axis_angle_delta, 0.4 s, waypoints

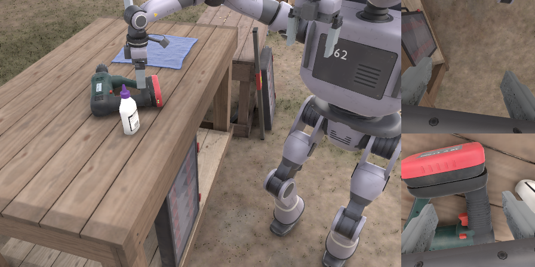R 500 -567 121, 5 -6 -100, 59 81 -1, 88. L 336 -56 328, 0 0 -100, 0 100 0, 94. Camera 1105 280 697, -56 -53 -63, -67 74 -2

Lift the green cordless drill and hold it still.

right position: 2.7 -1.5 -8.7; rotation: -0.61 -0.79 0.00 2.5
left position: 0.0 0.0 0.0
